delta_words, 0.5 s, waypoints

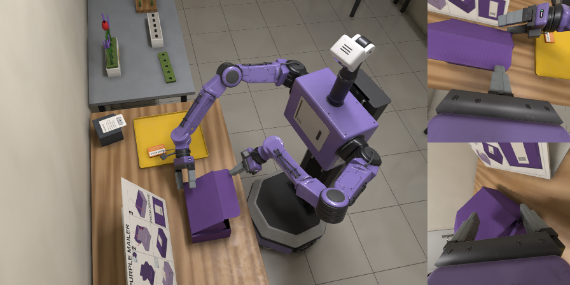R -52 1386 714, 14 47 -87, -54 77 33, 90. L 144 1307 741, -67 73 -14, -20 0 98, 0. Base. Camera 2274, 4 83 56, 100 -5 0

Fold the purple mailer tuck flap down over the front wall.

R right 4 down 2 near 1 tipright 1 close 1 L left 34 down 29 near 6 tipleft 3 B500500500
